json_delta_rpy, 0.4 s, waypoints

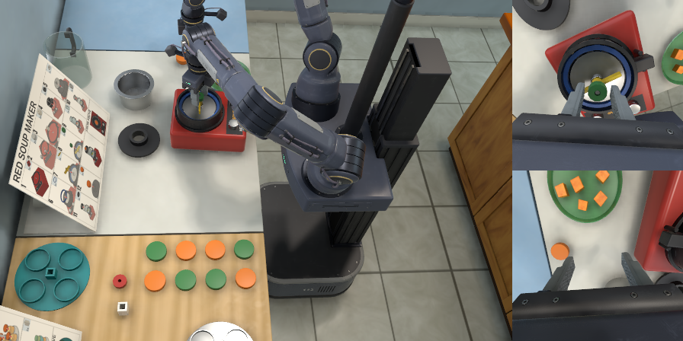R 461 -260 1013, 0 0 -100, -9 100 0, 71. L 442 -53 1029, 0 0 -100, -53 -85 0, 38. Base. Camera 442 945 2168, -11 -54 -83, -99 6 9

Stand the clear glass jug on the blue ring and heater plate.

{"right": {"position": {"x": 57.9, "y": -2.7, "z": 30.9}, "rotation": {"roll": 0.5, "pitch": -6.8, "yaw": -1.2}, "grip": 0.67}, "left": {"position": {"x": 2.8, "y": 24.7, "z": 39.8}, "rotation": {"roll": 0.0, "pitch": 0.0, "yaw": 15.6}}, "base": {"forward": 0.7, "left": 0.8, "turn_left": 0.0}}
